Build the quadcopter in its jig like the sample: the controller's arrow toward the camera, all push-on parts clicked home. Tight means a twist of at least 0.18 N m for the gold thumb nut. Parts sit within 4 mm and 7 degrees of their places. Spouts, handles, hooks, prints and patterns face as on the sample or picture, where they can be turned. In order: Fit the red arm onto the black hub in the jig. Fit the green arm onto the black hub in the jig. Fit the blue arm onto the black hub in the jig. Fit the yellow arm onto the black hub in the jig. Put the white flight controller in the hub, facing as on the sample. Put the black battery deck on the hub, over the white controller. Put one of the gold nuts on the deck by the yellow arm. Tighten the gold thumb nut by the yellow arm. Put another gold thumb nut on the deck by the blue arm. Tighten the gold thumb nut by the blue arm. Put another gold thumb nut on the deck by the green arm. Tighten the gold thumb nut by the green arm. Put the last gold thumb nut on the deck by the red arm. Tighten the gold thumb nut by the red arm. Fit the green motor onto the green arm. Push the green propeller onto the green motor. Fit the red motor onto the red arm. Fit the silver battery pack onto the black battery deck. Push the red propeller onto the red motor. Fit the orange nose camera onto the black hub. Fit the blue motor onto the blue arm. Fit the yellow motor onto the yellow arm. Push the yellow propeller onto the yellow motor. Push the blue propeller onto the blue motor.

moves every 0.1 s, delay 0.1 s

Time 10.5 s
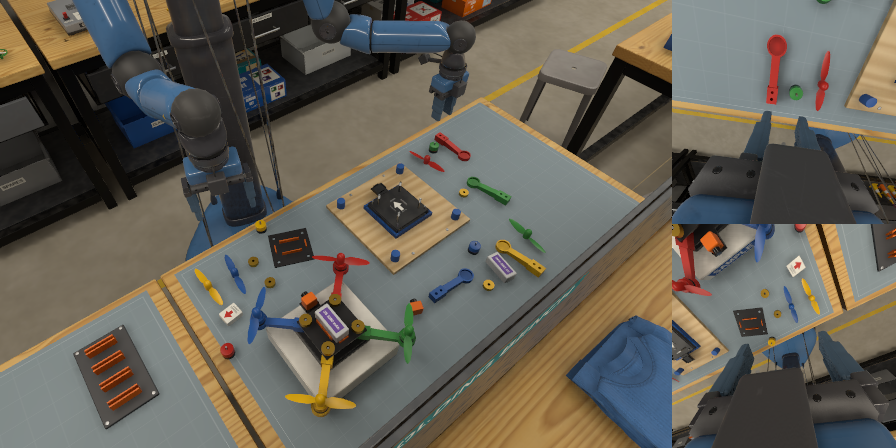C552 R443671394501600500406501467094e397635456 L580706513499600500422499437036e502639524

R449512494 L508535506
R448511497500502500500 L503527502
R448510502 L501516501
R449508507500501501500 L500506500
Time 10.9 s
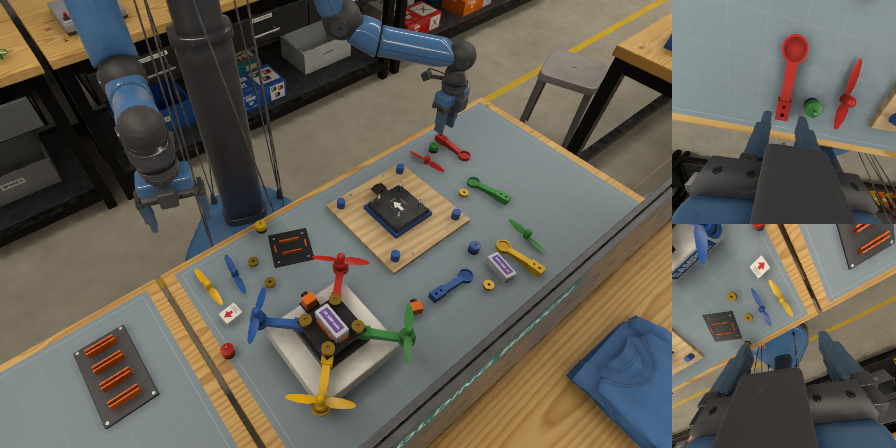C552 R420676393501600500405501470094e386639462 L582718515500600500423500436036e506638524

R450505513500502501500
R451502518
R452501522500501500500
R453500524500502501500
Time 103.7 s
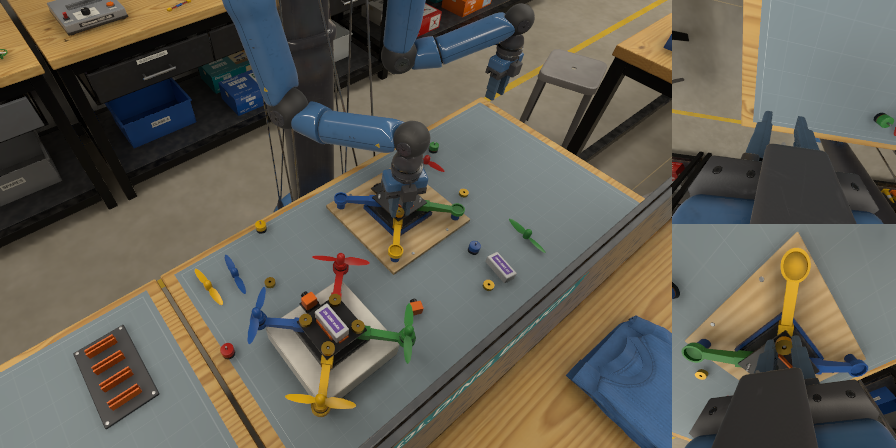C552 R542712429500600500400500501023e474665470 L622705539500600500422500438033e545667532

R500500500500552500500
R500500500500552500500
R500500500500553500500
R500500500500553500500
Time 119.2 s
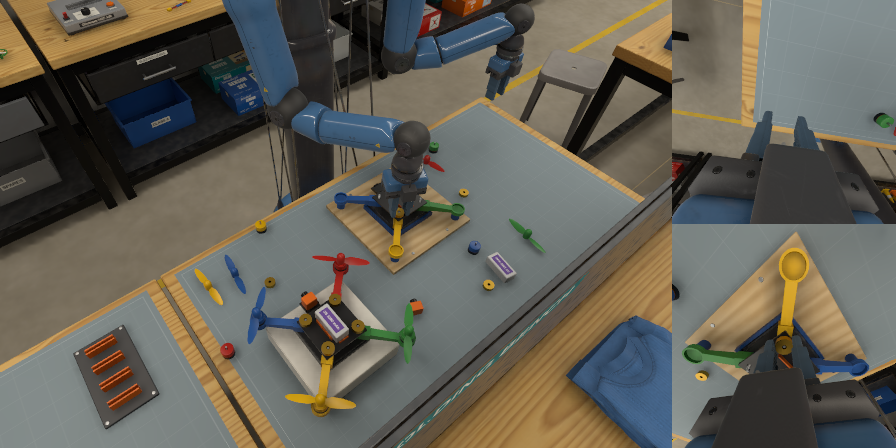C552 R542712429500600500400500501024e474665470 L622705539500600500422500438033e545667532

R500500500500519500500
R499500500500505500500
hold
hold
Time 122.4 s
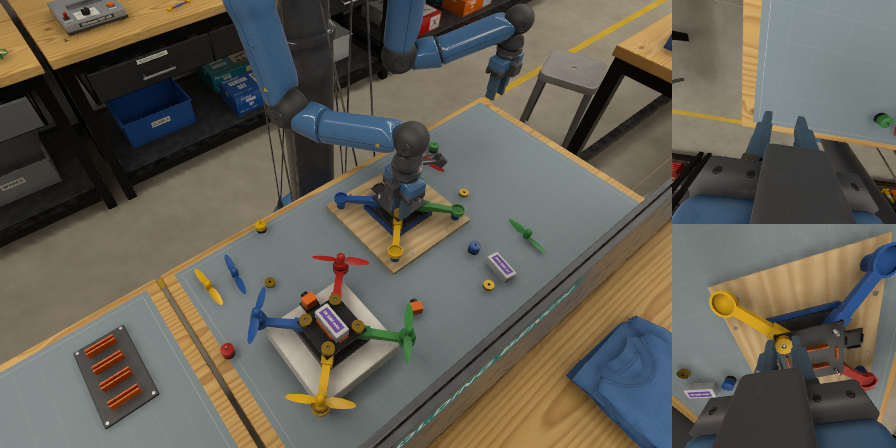C552 R542712429500600500444500583023e474665470 L622705539500600500422500438033e545667532

hold
R500499500
R500498500
R500492500
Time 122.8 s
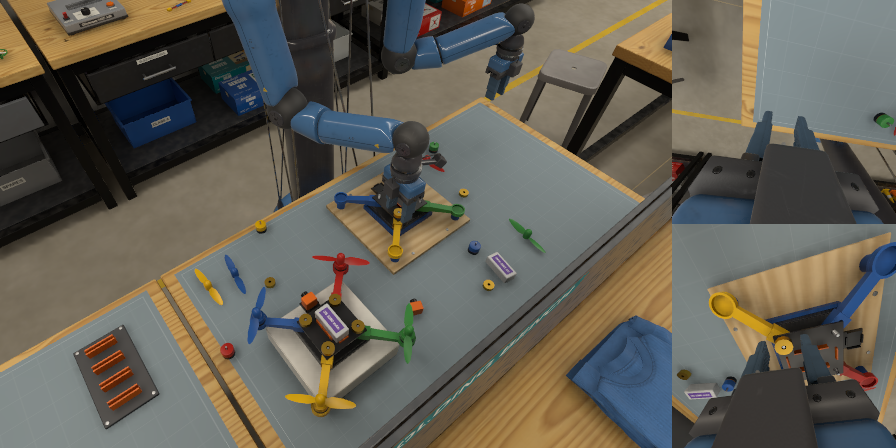C552 R541712429500600500444500583046e474665470 L622705539500600500422500438033e545667532

R497485498500497500500
R485482492500486500500
R472484486500475500500
R465491482500469500500
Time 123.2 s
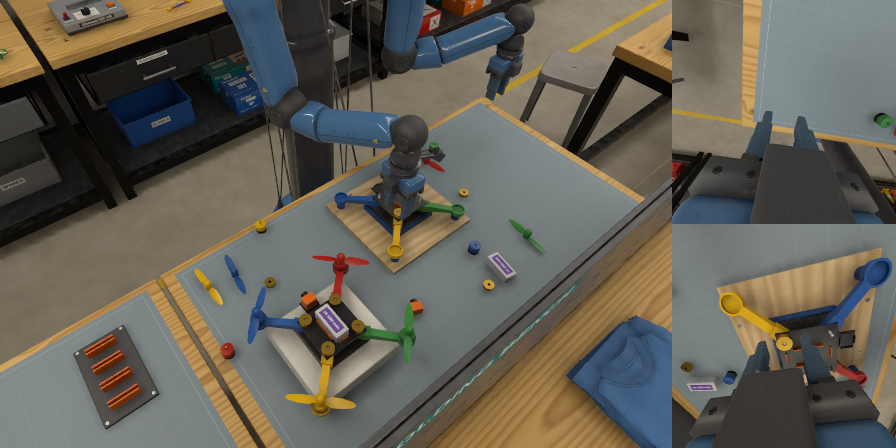C552 R539707428500600500437500577046e473665470 L622705539500600500422500438033e545667532

R463497481500468500500
R463499481500468501500
R464500481500467501500
R464500481499467500500
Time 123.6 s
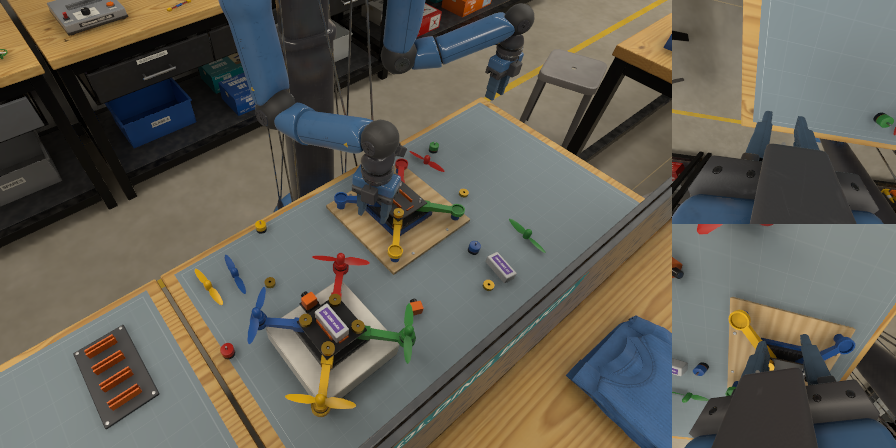C552 R521704418500600500406500533046e465667472 L621705539500600500422500438033e545667532

R464500481499468500500
R464500481500468501500
R464500481500467501500
R464500480499467501500
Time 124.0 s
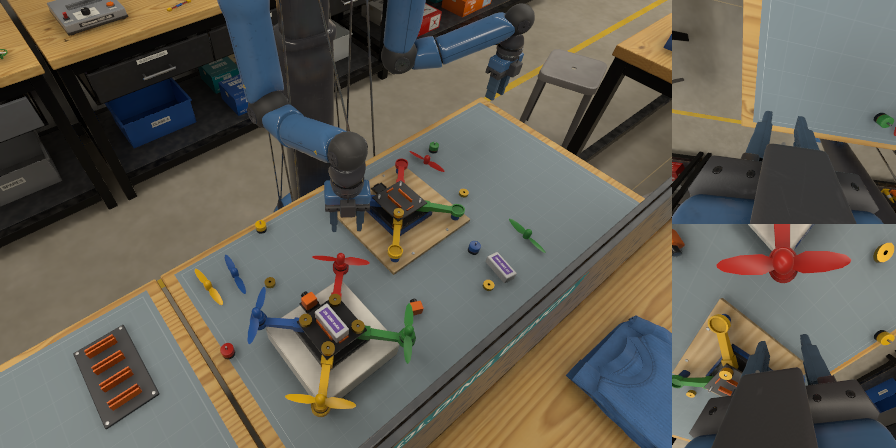C552 R505704409500600501401501484046e461667473 L622705539500600500422500438033e545667532

R464500480499467501500
R464500481500467500500
R464500481500468500500
R464500481499468501500
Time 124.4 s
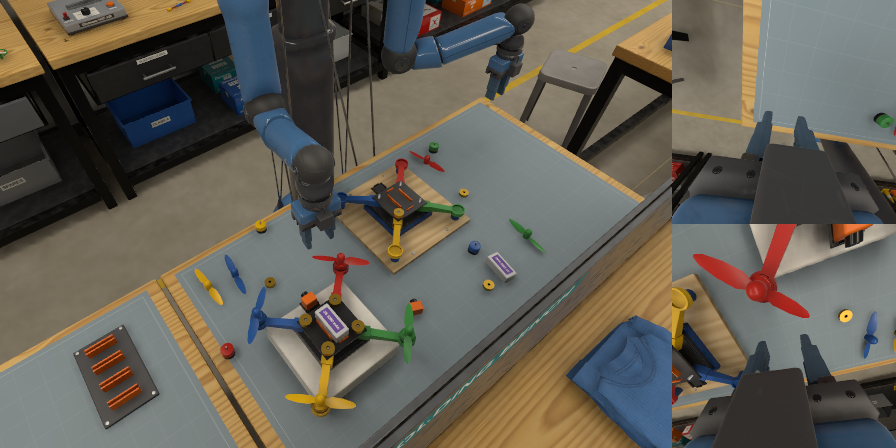C552 R489704400501600501421501438046e459667471 L622705539500600500422500438033e545667532

R464500481499467501500
R464504481500467501500
R466510481500469501500
R472520484500474500500
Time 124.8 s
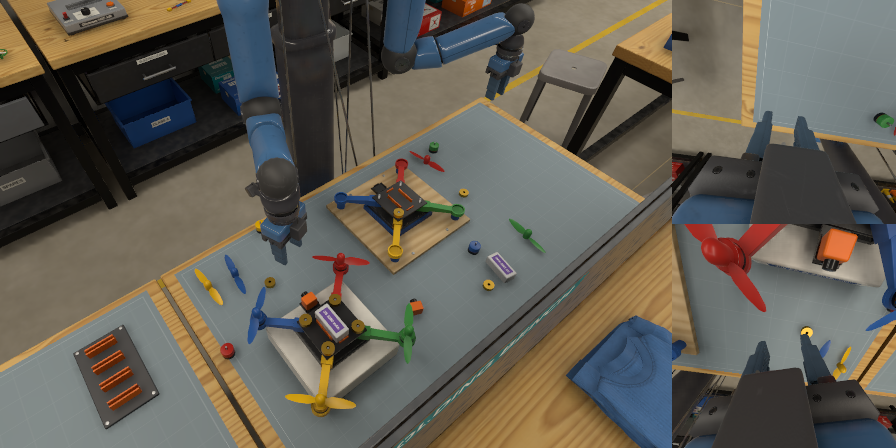C552 R473706392500600500460500408046e458666467 L622705539500600500422500438033e545667532

R479529489500480500500
R488528494499488501500
R495520497499495501500
R499510500
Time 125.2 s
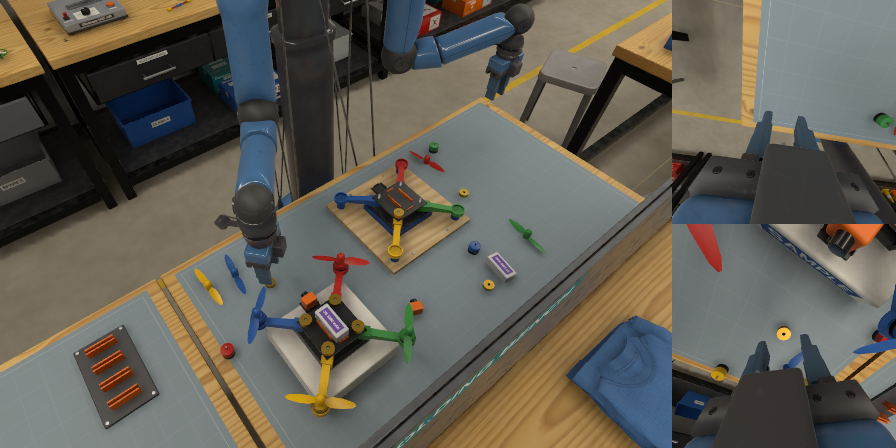C552 R465717387500600500485500401046e457666466 L622705539500600500422500438033e545667532

hold
R501500500
hold
hold
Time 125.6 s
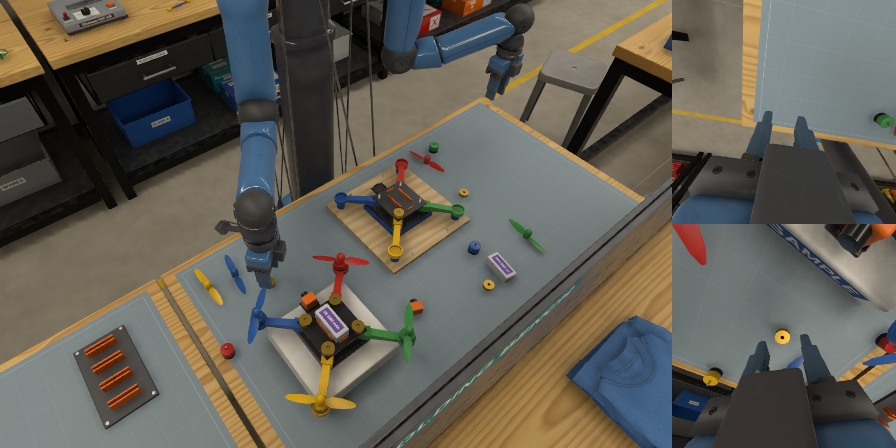C552 R465719387500600500485500401046e457666466 L622705539500600500422500438033e545667532

hold
R500504501
R499509502
R498515502
R498518503500501499500
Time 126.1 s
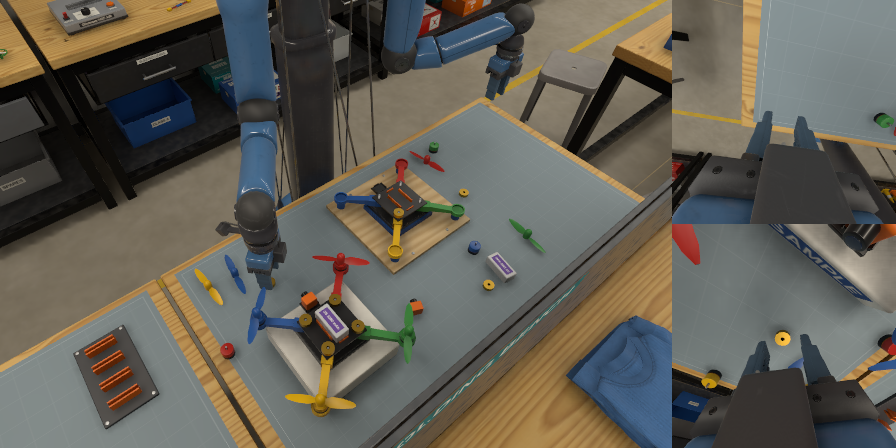C552 R465721387500600500485500401046e457666467 L622705539500600500422500438033e545667532

R499516502
R500511501
R500505500
hold
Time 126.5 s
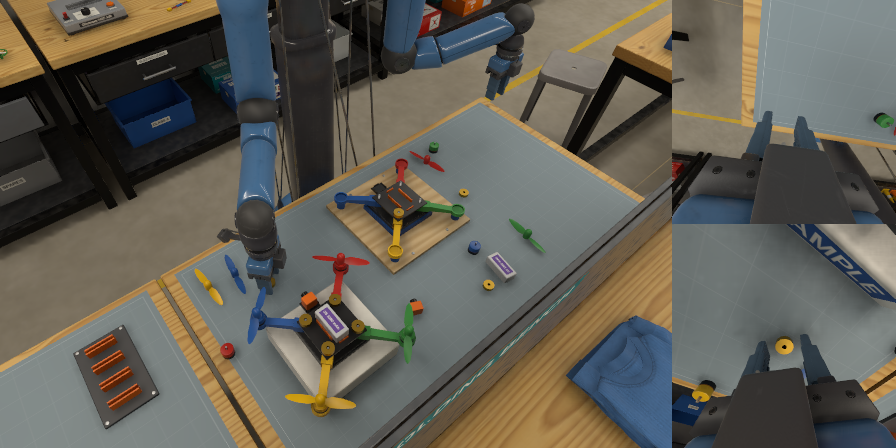C552 R464728388501600500484500401046e457667468 L622705539500600500422500438033e545667532

hold
R500499500500500500460
R500500500500500500460
R500500500500500500460
hold
R500499500500500500460
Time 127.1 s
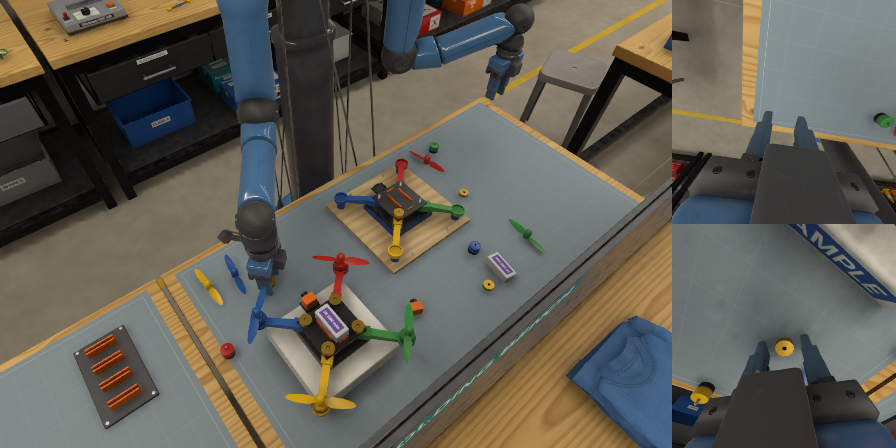C552 R464728388501600500484500401038e457667468 L622705539500600500422500438033e545667532

R500499500500500500470
hold
hold
R500499500
R500491500
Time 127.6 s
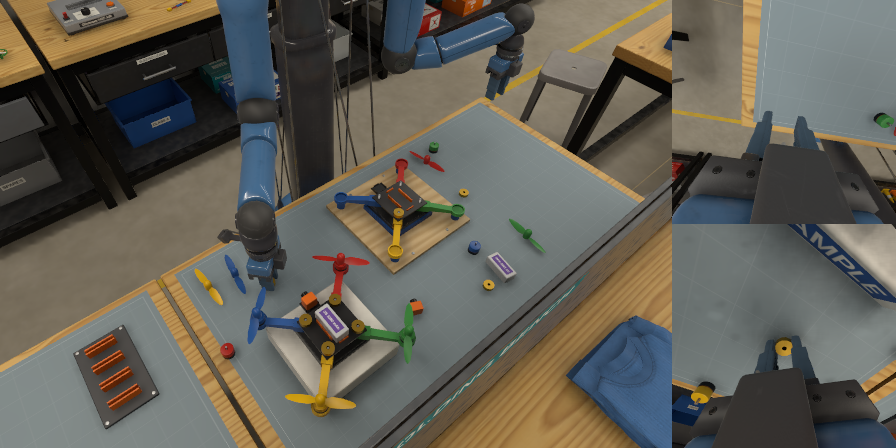C552 R464727388501600500484500401023e457667468 L622705539500600500422500438033e545667532

R501480501500499500500
R506467506500494500500
R513458511500487500500
R522461519500478500500
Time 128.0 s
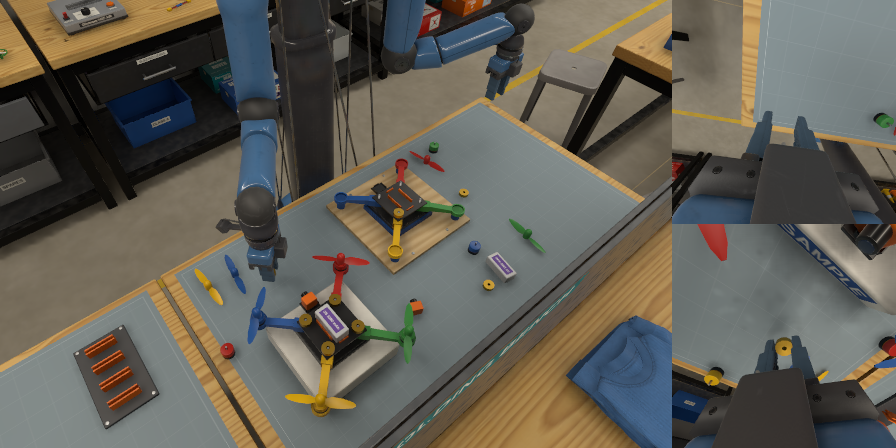C552 R467714390501600499494499400023e457667469 L622705539500600500422500438033e545667532

R530470525500470500500
R534480528501467500500
R535488529501466500500
R535494529500465500500
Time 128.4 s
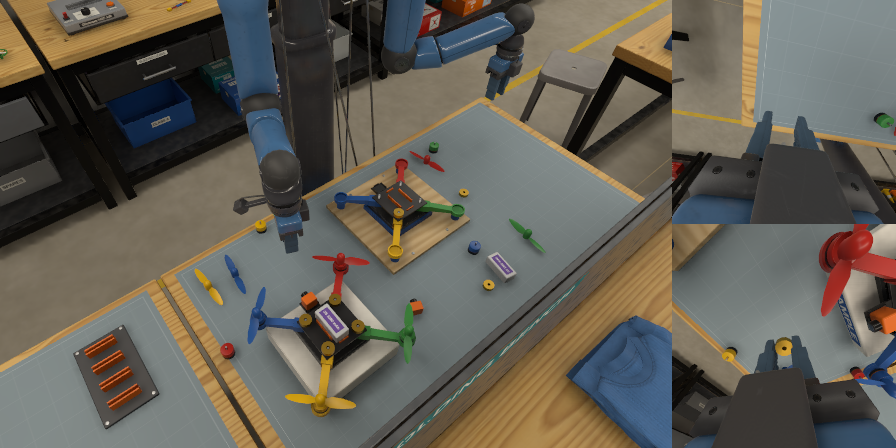C552 R481704402500600500541500409023e457667476 L622705539500600500422500438033e545667532

R535497529500465500500
R535499529501465500500
R535500529501465499500
R535501528501465499500
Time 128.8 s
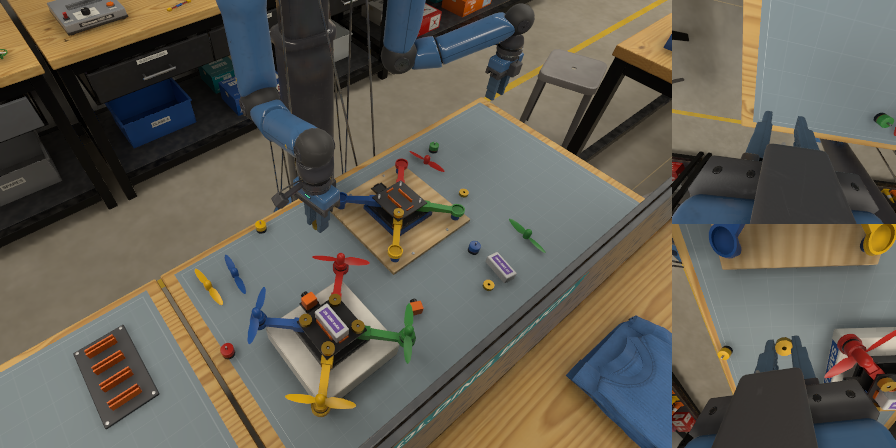C552 R496703415500600500582500442023e456668480 L622705539500600500422500438033e545667532

R536501528500465500500
R536501529500465500500
R535501529501465499500
R535501529501465499500
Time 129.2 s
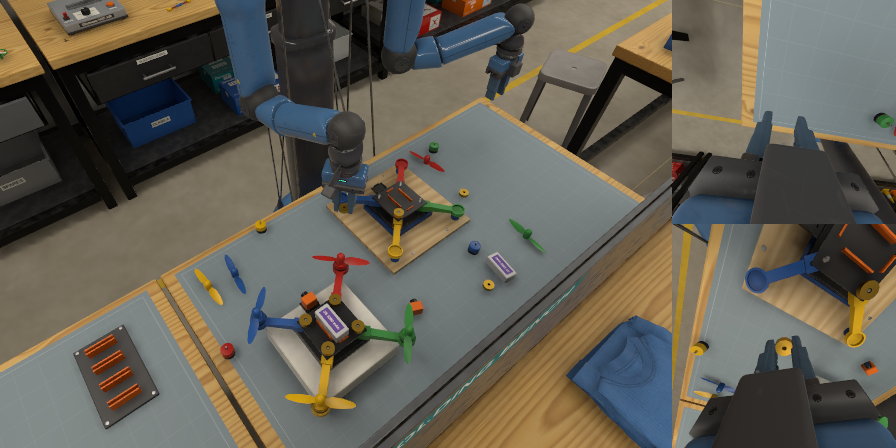C552 R511703428500600500600500492023e456668481 L622705539500600500422500438033e545667532

R535502529500466499500
R535505528500466500500
R533507527501467500500
R525509520501475499500
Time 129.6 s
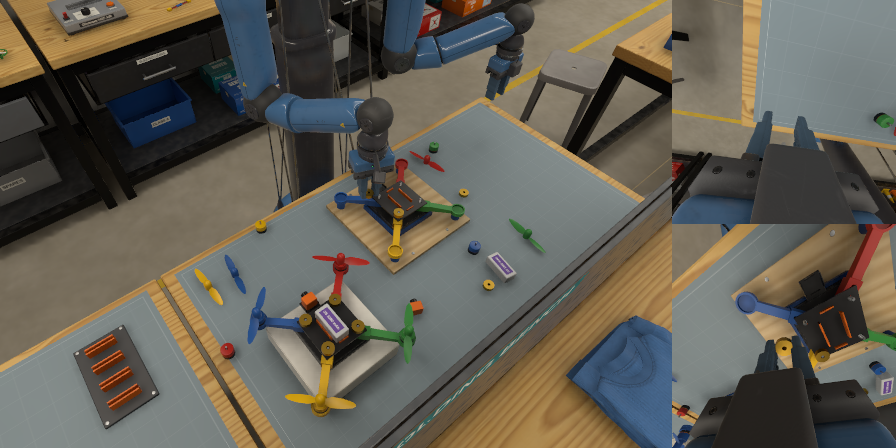C552 R526705441499600500591501542023e459667479 L622705539500600500422500438033e545667532

R516509513501485499500
R508506506500493500500
R502502502500497500500
hold
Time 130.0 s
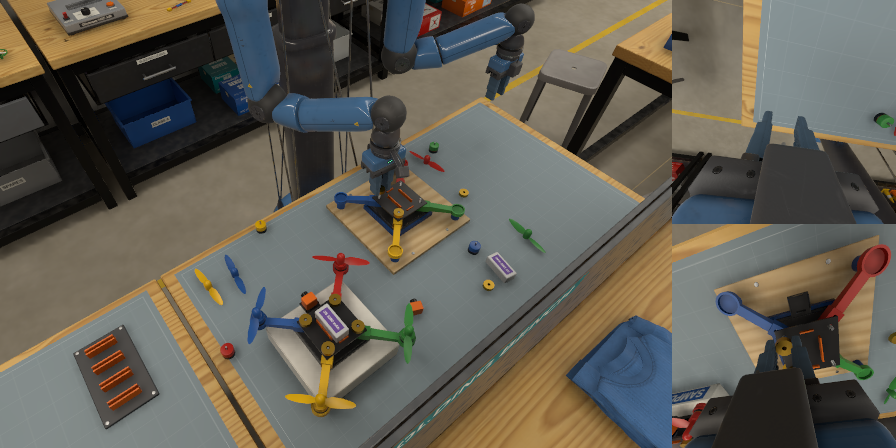C552 R530708444500600500583500555023e461667479 L622705539500600500422500438033e545667532

hold
R500501500
R500503500
R500504500
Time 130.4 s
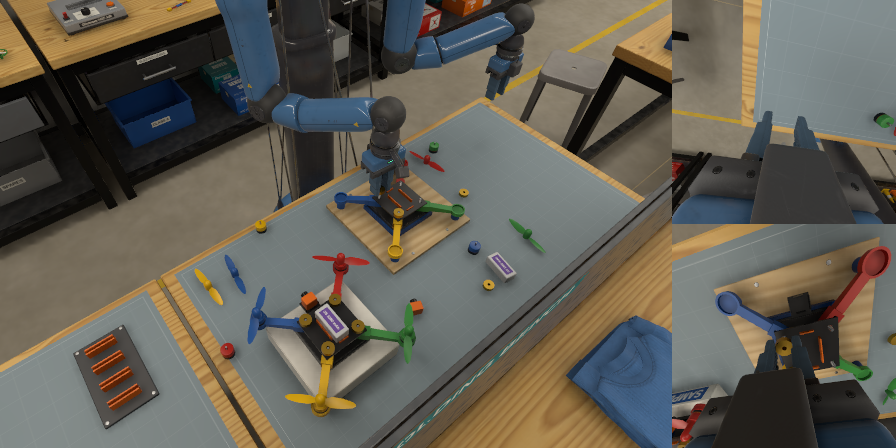C552 R530708444500600500583500555023e461667479 L622705539500600500422500438033e545667532

R499504500
R499504500
R500504500
R500504500
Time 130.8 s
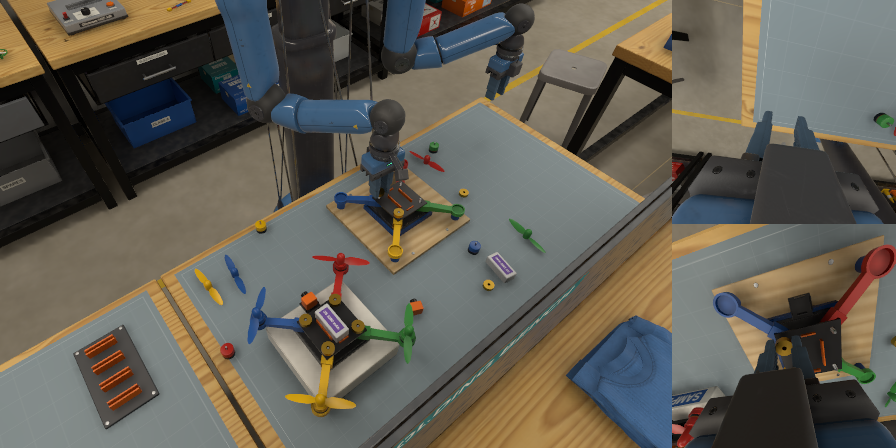C552 R530710444500600500583500555023e460667479 L622705539500600500422500438033e545667532

R500505500
R500505500
hold
hold
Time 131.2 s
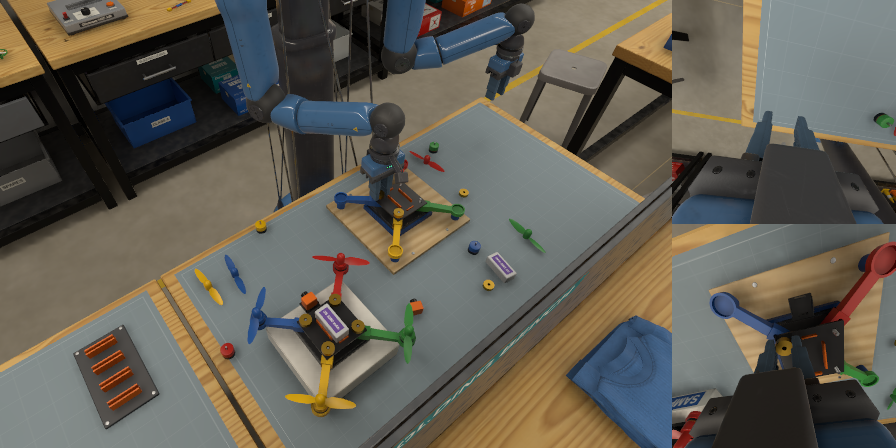C552 R530712444500600500583500555023e460667479 L622705539500600500422500438033e545667532

R500501500500522500504
R500501500500544500500
R500501500500551500500
R500501500500552500500
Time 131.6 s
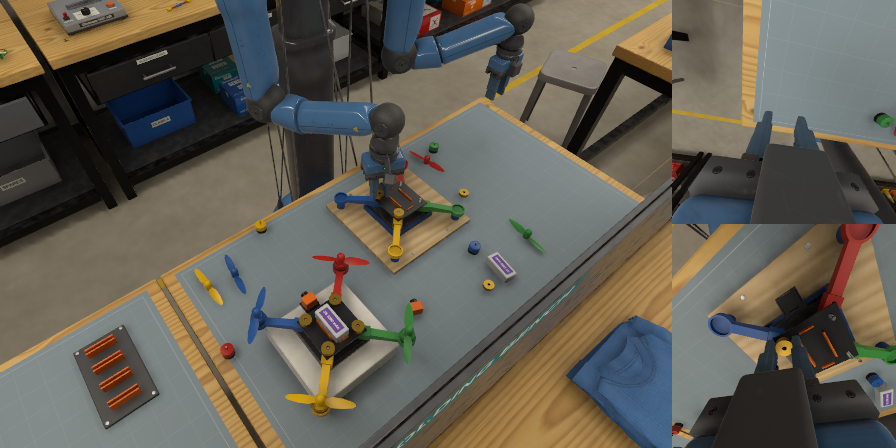C552 R530712444500600500600500506023e460667479 L622705539500600500422500438033e545667532

R500501500500552500500
R500501500500552500500
R500501500500552500500
R499501500500552500500
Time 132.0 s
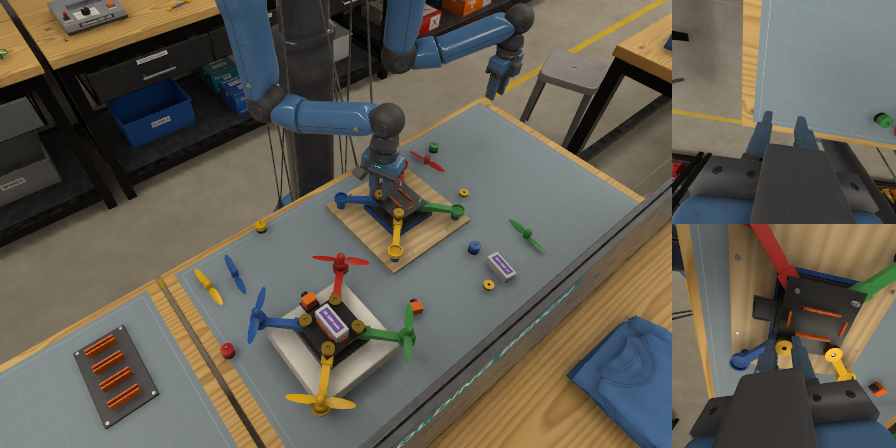C552 R530712444500600500575500433023e460667479 L622705539500600500422500438033e545667532

R499501500500552500500
R499501500500552500500
R499501500500552500500
R499501500500552500500
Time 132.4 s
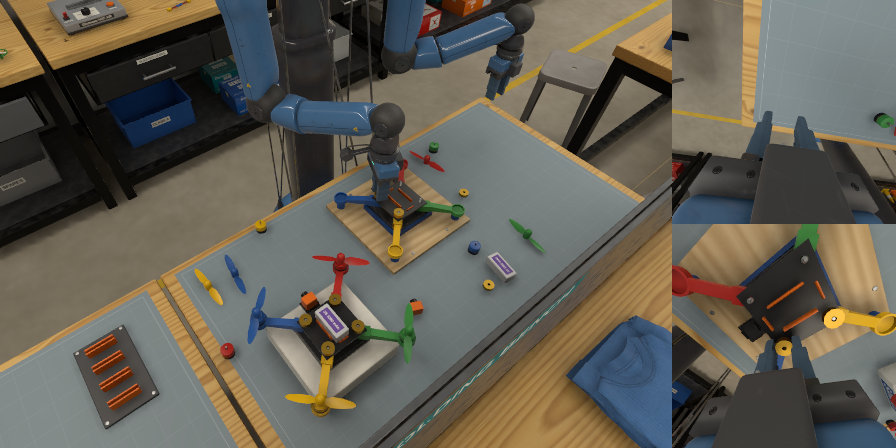C552 R530712444500600500505500400023e460667479 L622705539500600500422500438033e545667532

R499501500500553500500
R499500500500553500500
R499500500500552500500
R499500501500552500500
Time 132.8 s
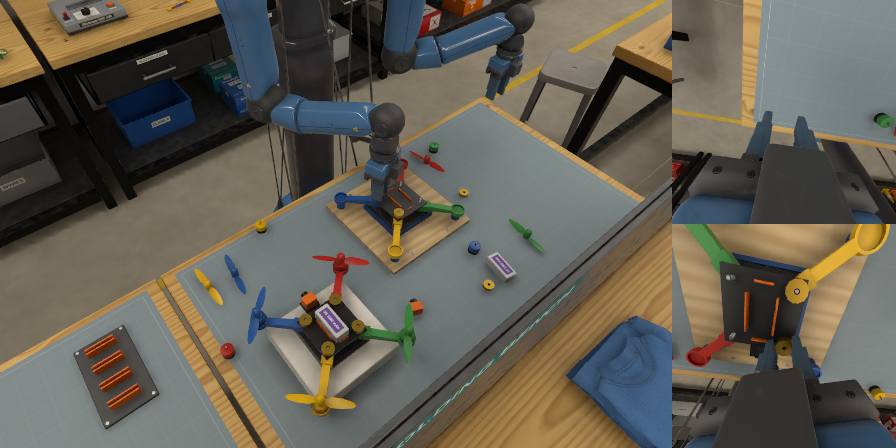C552 R530712444500600500432500426023e460667479 L622705539500600500422500438033e545667532

R499500501500552500500
R499500501501551500500
R500500501501551500500
R500500501500552500500
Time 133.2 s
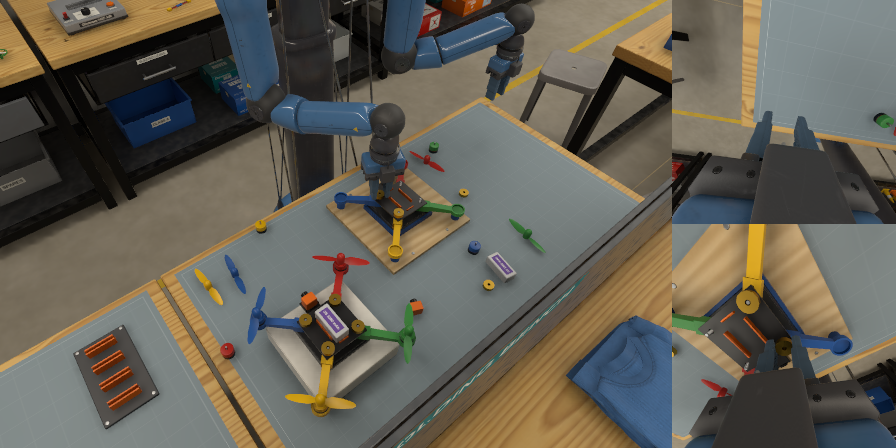C552 R530712444500600500400500497023e460667479 L622705539500600500422500438033e545667532

R500500501500551500500
R500500501500551500500
R500500501500551500500
R500500501500552500500
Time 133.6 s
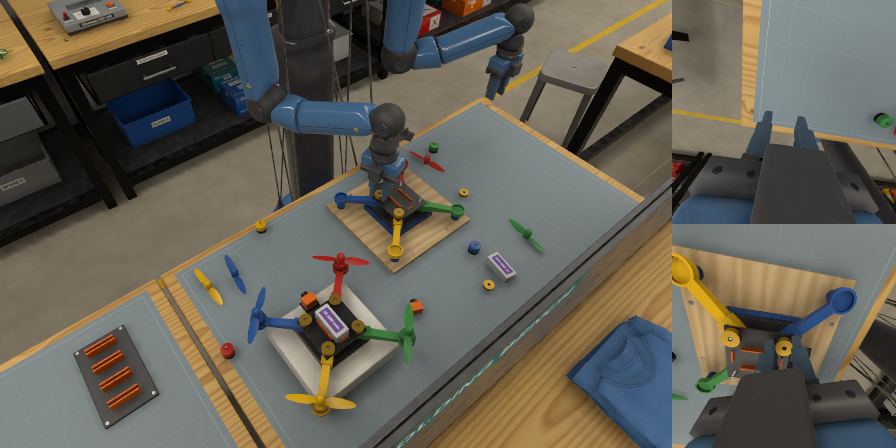C552 R530712444500600500427500568023e460667479 L622705539500600500422500438033e545667532

R500500501500552500500
R500500501500551499500
R500500500500551499500
R500500500500548500500
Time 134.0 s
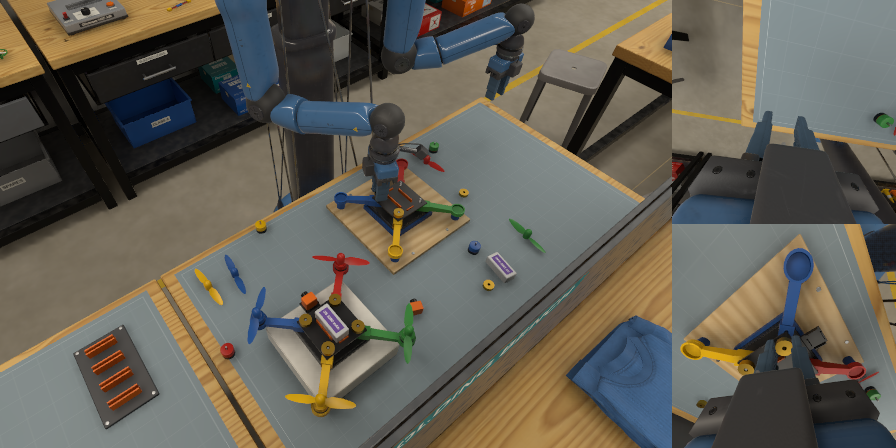C552 R530712444500600500497500600023e460667479 L622705539500600500422500438033e545667532

R500500500500530500500
hold
hold
hold
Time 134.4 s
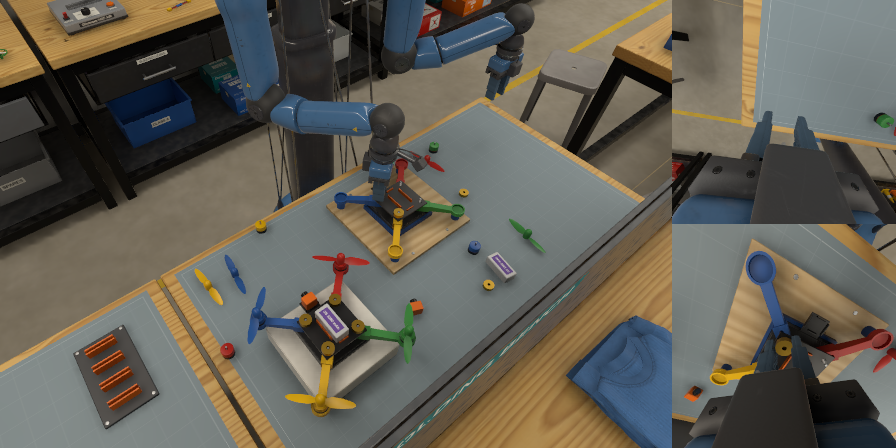C552 R530712444500600500524500597023e460667479 L622705539500600500422500438033e545667532

R500500500500500500510
hold
hold
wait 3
R500500500500488500500
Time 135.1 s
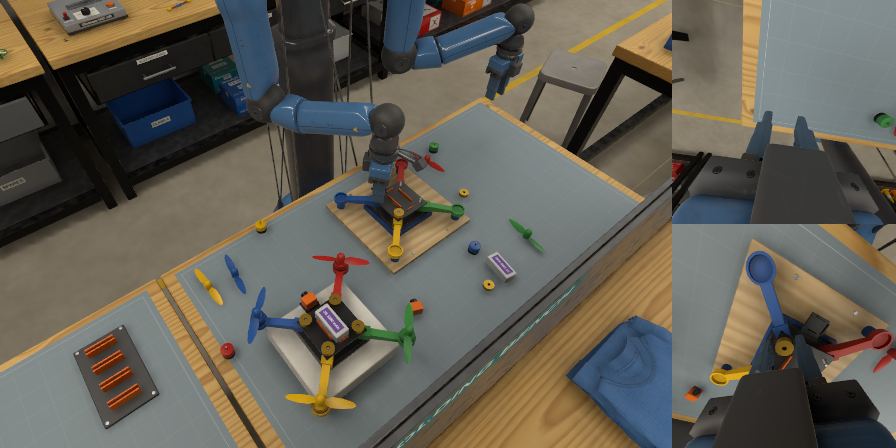C552 R530712444500600500524500597033e460667479 L622705539500600500422500438033e545667532

R500499500500467500500
R500499500500453500500
R500499500500448500500
R500500500500447500500
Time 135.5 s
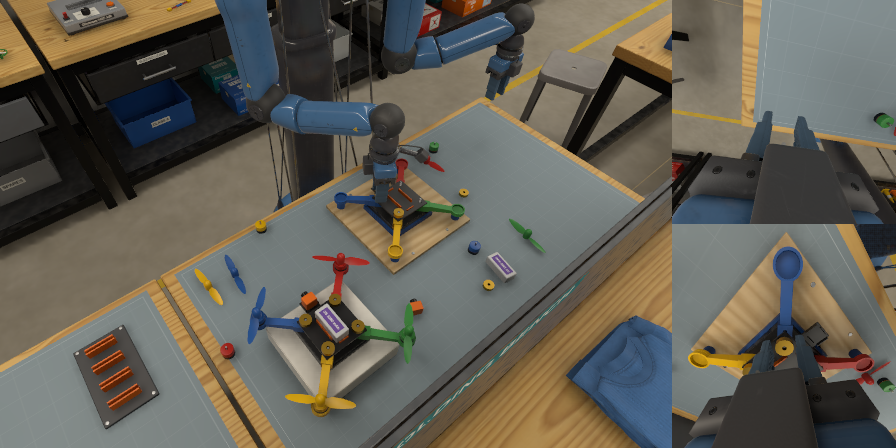C552 R530712444500600500471500596033e460667479 L622705539500600500422500438033e545667532

R500500500500448500500
R500499500500448500500
R500499500500447500500
R500500500500447500500
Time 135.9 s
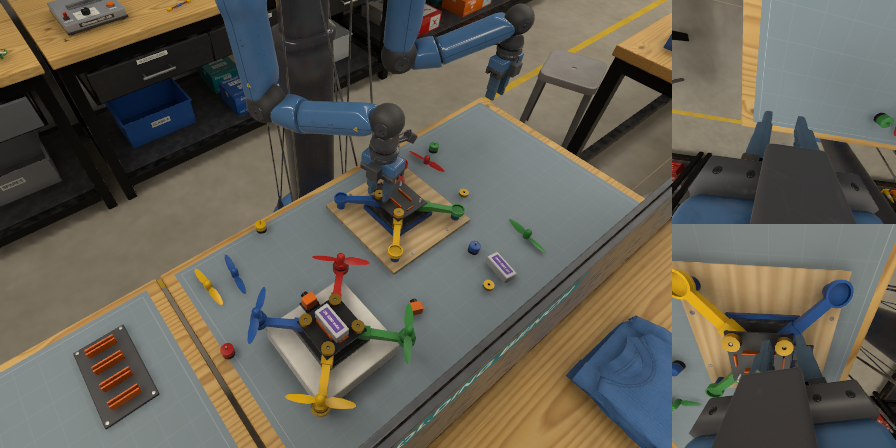C552 R530712444500600500411500545033e460667479 L622705539500600500422500438033e545667532

R500500500500448500500
R500500501500448500500
R500500500500448500500
R500500500500448500500
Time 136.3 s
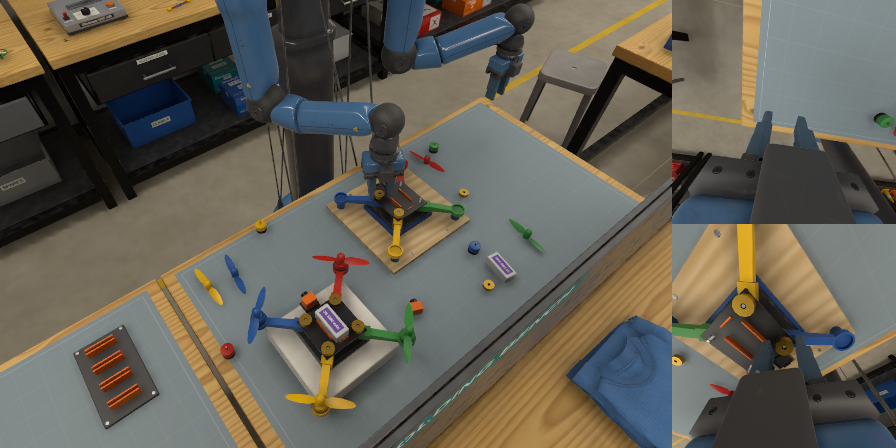C552 R530712444500600500403500477033e460667479 L622705539500600500422500438033e545667532

R500499500500447500500
R500499500500447500500
R500500500500448500500
R500500500499448500500
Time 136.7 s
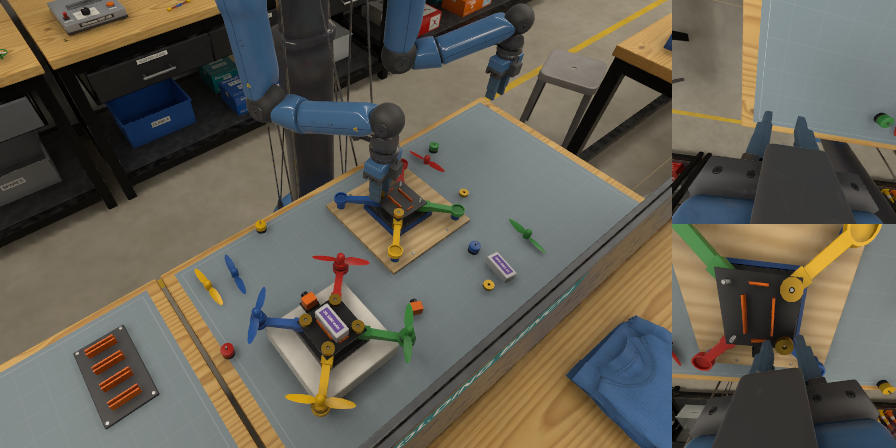C552 R530712444500600500459500409033e460667479 L622705539500600500422500438033e545667532

R500500500499448500500
R499500500500448500500
R500500500500447500500
R500500500500448500500
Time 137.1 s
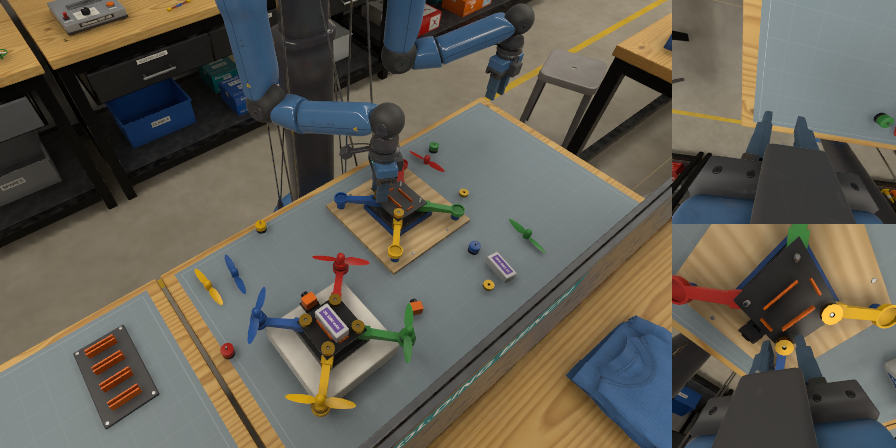C552 R530712444500600500537500407033e460667479 L622705539500600500422500438033e545667532

R500500500500448500500
R500499500500447500500
R500499500499447500500
R500500500499448500500
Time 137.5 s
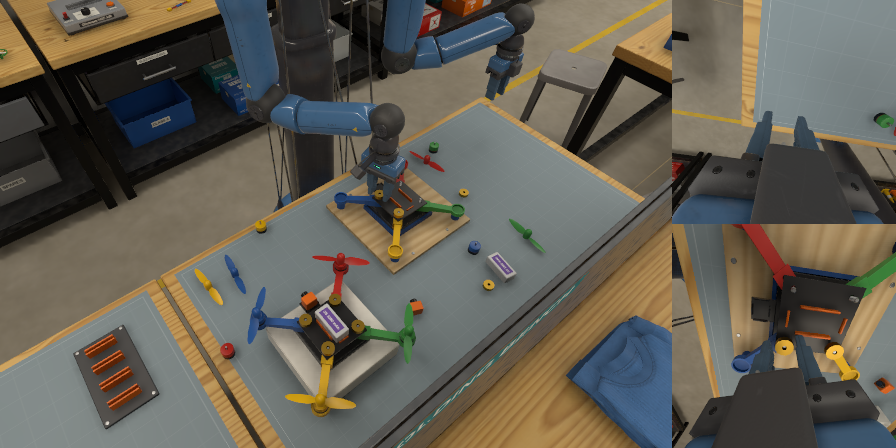C552 R530712444500600500593500463033e460667479 L622705539500600500422500438033e545667532

R500500500500448500500
R500500500500460500500
R500500500500481500500
hold
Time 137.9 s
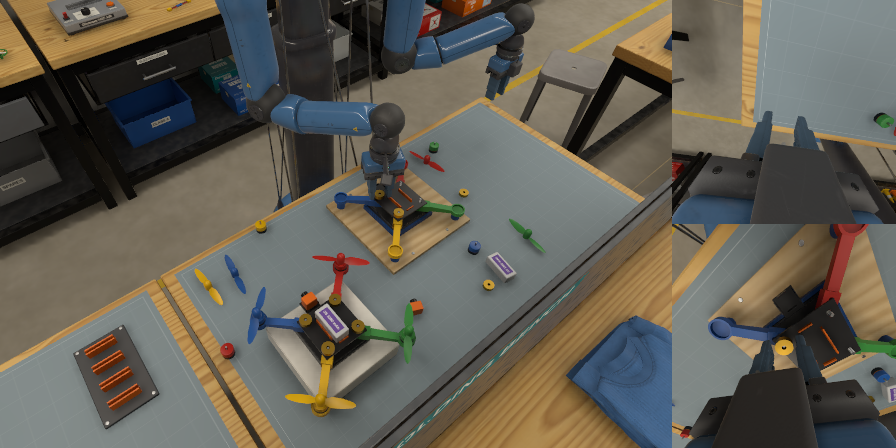C552 R530712444500600500596500527033e460667479 L622705539500600500422500438033e545667532

hold
R500500500500500500484
hold
hold
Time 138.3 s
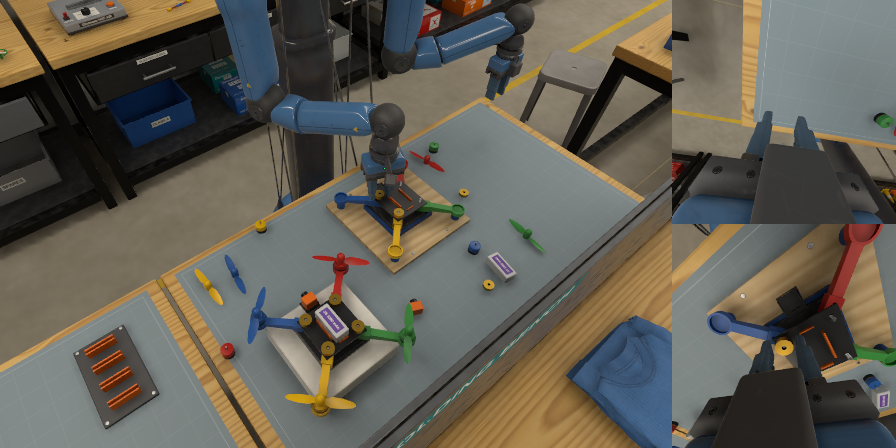C552 R530712444500600500596500528025e460667479 L622705539500600500422500438033e545667532

hold
R500499501500504500500
R500499501500523500500
R499499501500542500490
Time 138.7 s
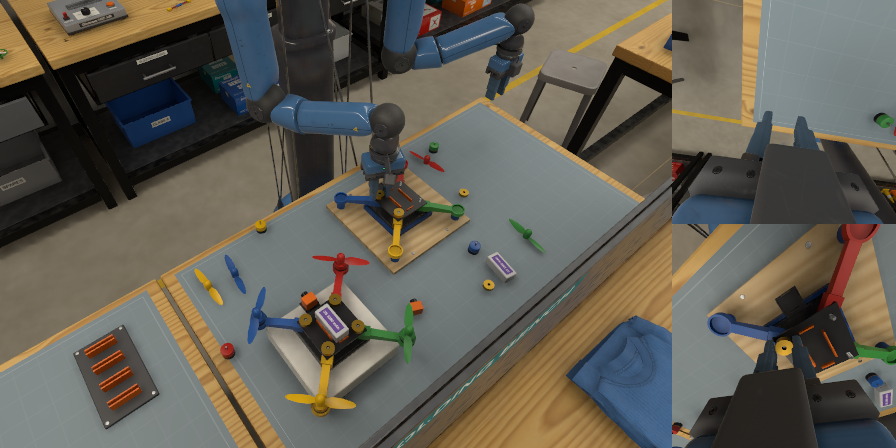C552 R530712444500600500599500513025e460667479 L622705539500600500422500438033e545667532

R499499501500550500500
R500499501500552500500
R500499500500553500500
R500499500500552500500
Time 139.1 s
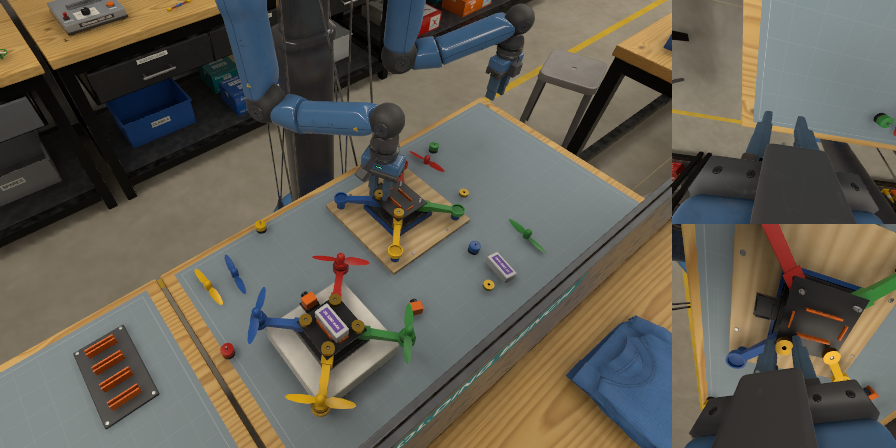C552 R530712444500600500579500439024e460667479 L622705539500600500422500438033e545667532

R500499501500552500500
R500499501500553500500
R500499500500553500500
R500499500500552500500
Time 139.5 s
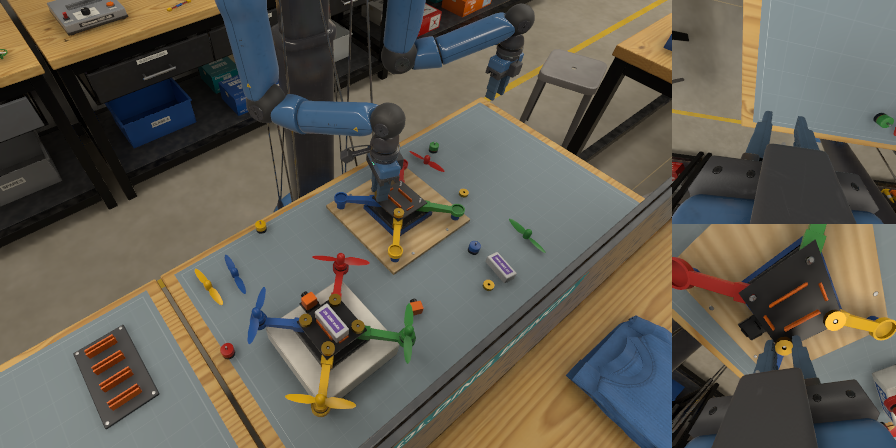C552 R530712444500600500511500401024e460667479 L622705539500600500422500438033e545667532

R499499501500552500500
R499500501500553500500
R500500500500553500500
R500499500500552500500
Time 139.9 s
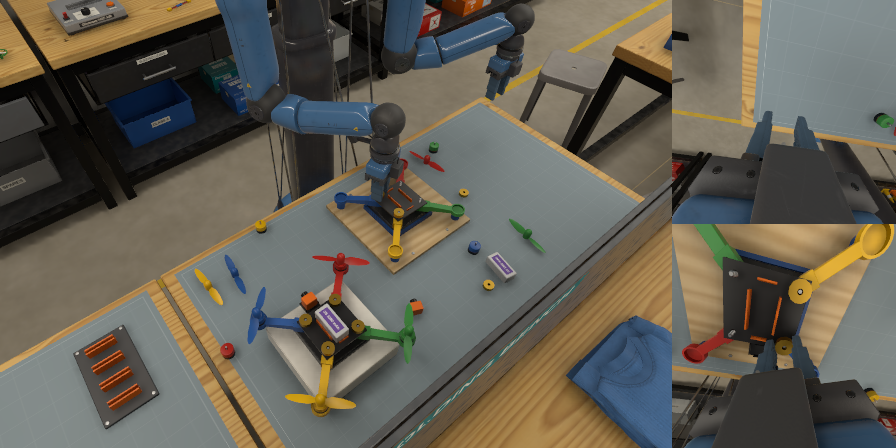C552 R530712444500600500436500423024e460667479 L622705539500600500422500438033e545667532

R500499501500552500500
R500499501500552500500
R500500500500553499500
R499500500500553499500
